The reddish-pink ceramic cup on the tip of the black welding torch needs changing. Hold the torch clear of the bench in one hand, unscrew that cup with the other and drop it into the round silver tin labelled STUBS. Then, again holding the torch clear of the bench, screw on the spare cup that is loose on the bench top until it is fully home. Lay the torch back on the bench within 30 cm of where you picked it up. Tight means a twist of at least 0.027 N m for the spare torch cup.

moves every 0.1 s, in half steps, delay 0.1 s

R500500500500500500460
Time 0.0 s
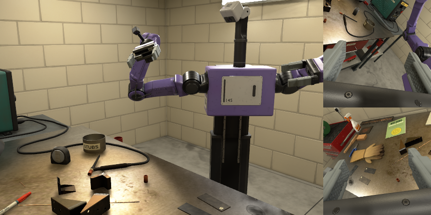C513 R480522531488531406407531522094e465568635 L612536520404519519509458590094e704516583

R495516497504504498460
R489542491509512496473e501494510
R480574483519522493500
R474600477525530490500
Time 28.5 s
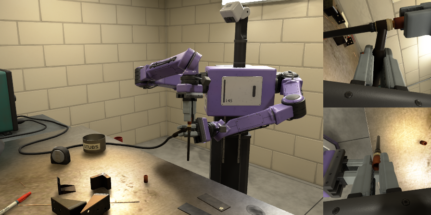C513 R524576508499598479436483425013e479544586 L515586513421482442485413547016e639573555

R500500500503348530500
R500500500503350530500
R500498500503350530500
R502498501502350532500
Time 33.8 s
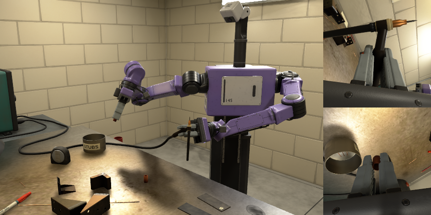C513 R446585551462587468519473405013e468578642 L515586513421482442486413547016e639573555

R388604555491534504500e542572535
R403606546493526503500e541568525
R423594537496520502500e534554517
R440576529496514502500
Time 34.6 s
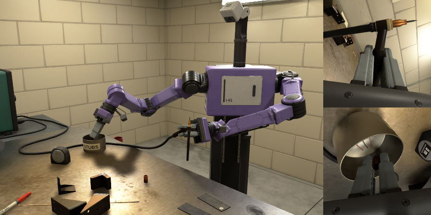C513 R420609563453584473494466406013e478594649 L515586513421482442485413547016e639573555

R500500500
hold
R500498500500500500521
hold
hold
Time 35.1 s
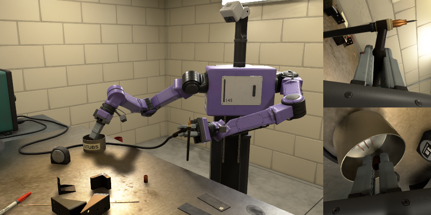C513 R420610563452584473494467406023e478594649 L515586513421482442486413547016e639573555

hold
hold
hold
R503496499
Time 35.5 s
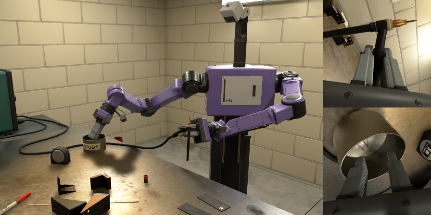C513 R420610563452584473494467406034e478594649 L515586513421482442486413547016e639573555

R507476500502498497500
R518452497505494496500
R534426486508490491500
R554416470512486488500
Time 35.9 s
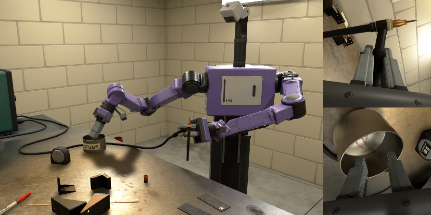C513 R421607563453584474494467406034e477592649 L515586513421482442486413547016e639573555

R572434436515484483500
R588468404516482482500e453422428
R596500378517480480500e455412413
R598518368517480480500e459390406
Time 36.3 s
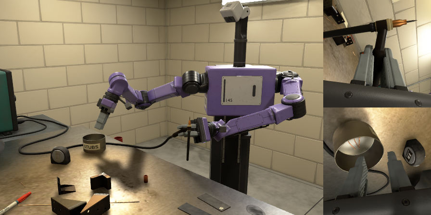C513 R430597556462589476500474403034e470581643 L515586514421482442486413547016e639573555

R599524366516478482500
R598526368516480482500
R597526370516480482500
R595526369514482481500
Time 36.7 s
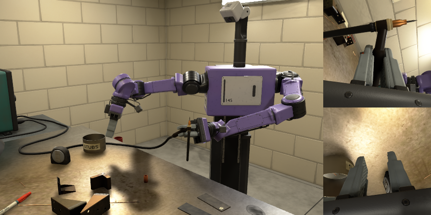C513 R446600535473594482509483402034e464562628 L515586513421482442485413547016e639573555

R596528367514482481500
R600530362514482478500
R603530359514480478500
R604532358514480478500
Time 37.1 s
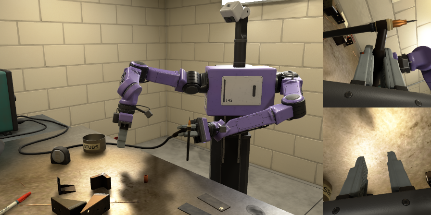C513 R460604516483598489517492402034e470539605 L515586513421482442486413547016e639573555

R601530363513480480500
R595530373512480481500
R583526392509482485500
R568520413507486488500
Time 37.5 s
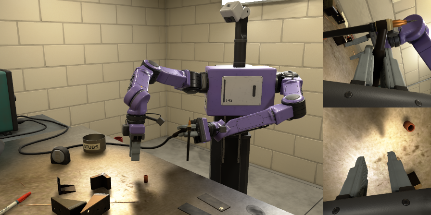C513 R475608495494600497526498403034e486539580 L515586513421482442485413547016e639573555

R546514444
hold
R509502489499498497500
R502500497
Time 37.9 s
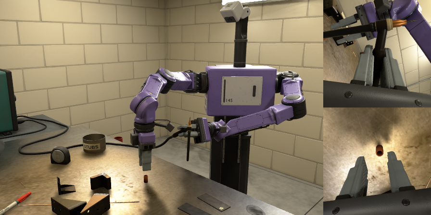C513 R484611484499600500532501405034e500546566 L515586513421482442486413547016e639573555

hold
hold
hold
R498518499
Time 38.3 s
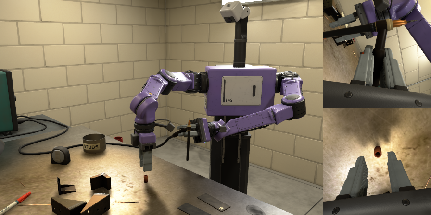C513 R484611484500600500532500405034e501547566 L515586513421482442486413547016e639573555

R498536499
R498550499
R501554498
R501548498
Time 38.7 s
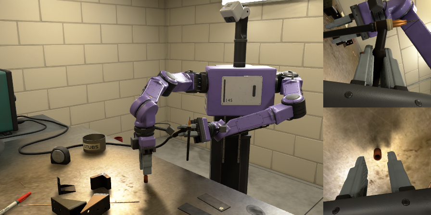C513 R484615484500600500532500405034e502550565 L515586513421482442486413547016e639573555

R501538498499500502500
R500524500
hold
hold
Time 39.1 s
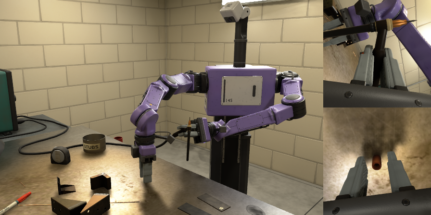C513 R484621484500600500532500405034e502553565 L515586513421482442486413547016e639573555

hold
hold
R500500500500500500466
hold
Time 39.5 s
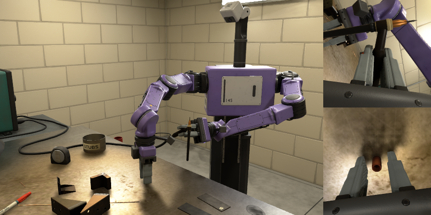C513 R484622484499600500532500405033e502553565 L515586513421482442486413547016e639573555

hold
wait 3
R501484503500498500500
R502468504
R501440506498494499500
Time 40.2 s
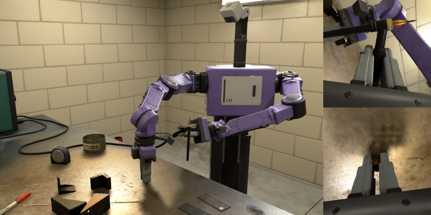C513 R484622484499600500532500405013e502553565 L515586513421482442486413547016e639573555

R505416510497492501500
R513394520496484502500
R525380527495478504500
R537374535493470503500
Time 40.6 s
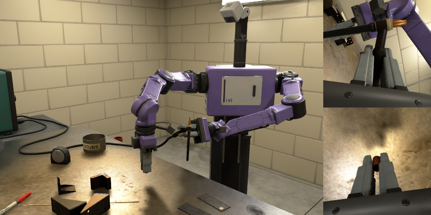C513 R485611485499600498536499407013e498545568 L515586513421482442486413547016e639573555

R547374541493464503500
R554374543492460505500
R557376545492458505500
R557376545492458505500
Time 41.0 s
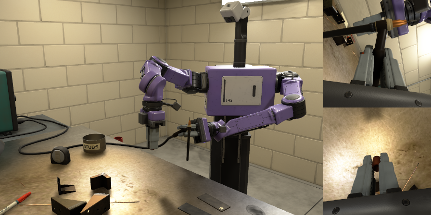C513 R491592490498600494551496414013e492532577 L515586513421482442486413547016e639573555

R559378546492458505500
R567384548491458504500
R577394550491456504500
R593420555490454505500
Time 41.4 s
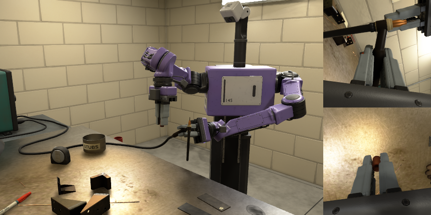C513 R500573497497599489569494428013e489523586 L515586513421482442486413547016e639573555

R605448558490454505500
R609478556492456505500
R602500549493460503500
R574522532496472502500
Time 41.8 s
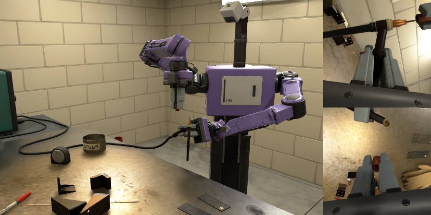C513 R514563506498598482584492447013e487518594 L515586513421482442486413547016e639573555

R544534516
R518530504
hold
hold
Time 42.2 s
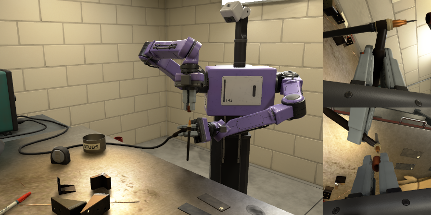C513 R524566510499598480590493458013e485518595 L515586513421482442486413547016e639573555

hold
hold
R502508497502500504500
R501516494505502508500
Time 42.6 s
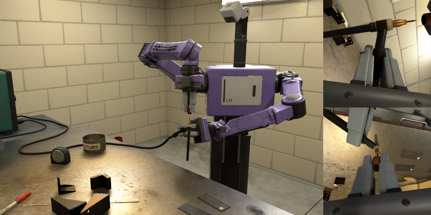C513 R524567510499598480590492458013e485519595 L515586513421482442486413547016e639573555

R503524492509502512500
R503526492508502514500
R504524493507502511500
R501518494
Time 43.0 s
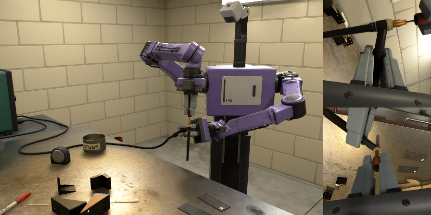C513 R524570508494598483590498457013e488518592 L515586513421482442486413547016e639573555

R499514497
R498510499
R498506503502500501500
R499504506503502502500
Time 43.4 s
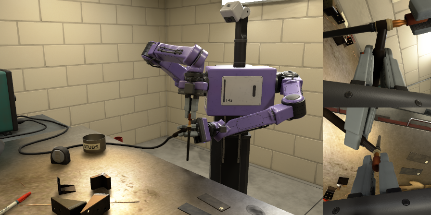C513 R524573508491598485590502456013e489518590 L515586513421482442486413547016e639573555

R497504508506516501500
R497504508507536500500
R497506505507568500500
R498508503506598499500
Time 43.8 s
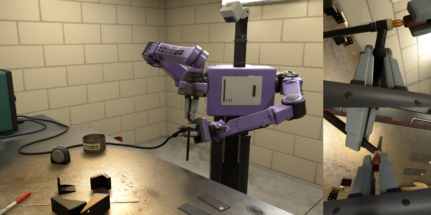C513 R524573508489599488587503451013e490517589 L515586514421482442486413547016e639573555

R498508503501622498500
R499508502495636497500
R499506502488644497500
R498506503483646497500
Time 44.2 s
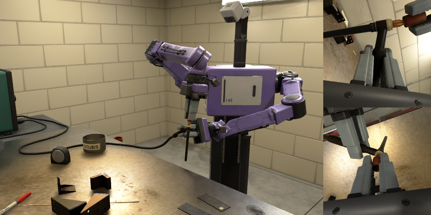C513 R524574509486599496548503412013e494516586 L515587514420482442486413547016e639573555

R498504503480648497500
R498504503479646496500
R499504502471642489500
R499504502464636482500
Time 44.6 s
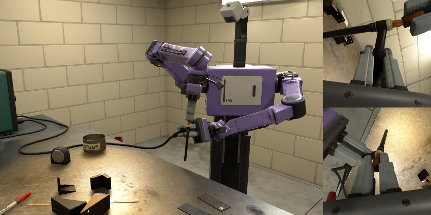C513 R524574508486599497474493404013e494517585 L515586514420482442486413547016e639573555

R500504500457632474500
R500504500456622468500
R500504500466590475500
R503502499480554483500
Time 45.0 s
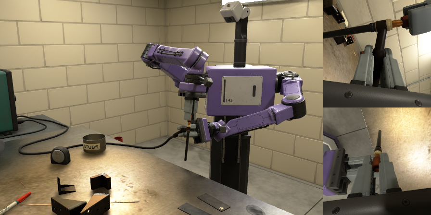C513 R524575508491598485417484446013e487520590 L515586514420482442485413547016e639573555

R503502499
hold
R502502501
hold
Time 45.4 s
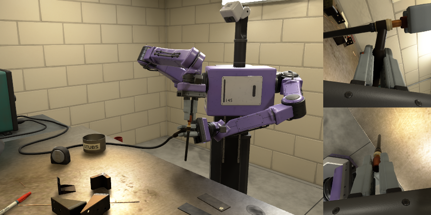C513 R524575508493597478406486468013e484522592 L515586513421482442486413547016e639573555

R499502502500502500500
R500502500498512503500
R499504497494526506500
R499506497493544500500
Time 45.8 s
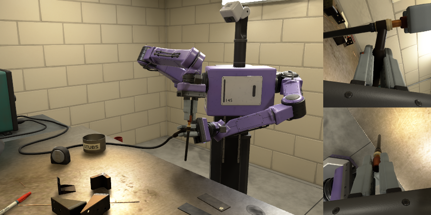C513 R524575508493597478406486470013e484522592 L515586514421482442486413547016e639573555

R499510497493562493500
R498510496490584482500
R498510496489606477500
R498508496486624470500
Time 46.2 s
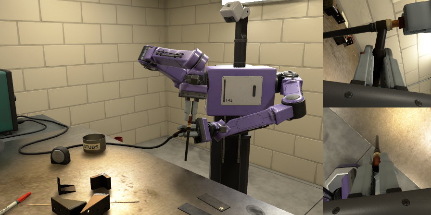C513 R524576508488597477401487498013e485522591 L515586513421482442486413547016e639573555

R498506499482638468500
R500504500482644465500
R500502500482648465500
R500502500483648463500
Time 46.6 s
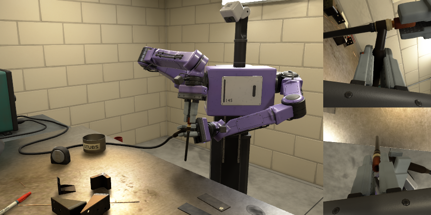C513 R523577507488597477421505561013e484524591 L515586513421482442486413547016e639573555

R500502500483648463500
R500502500483648463500e491520495
R500502500483648463500
R500500500482648465500
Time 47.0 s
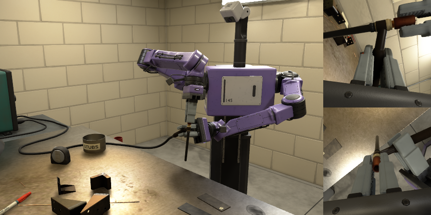C513 R523577507488597477489522597013e484525590 L515586513421482442485413547016e639573555

R500502500482648465500
R500500500482650465500
R500502500482642465500
R500500500486606473500
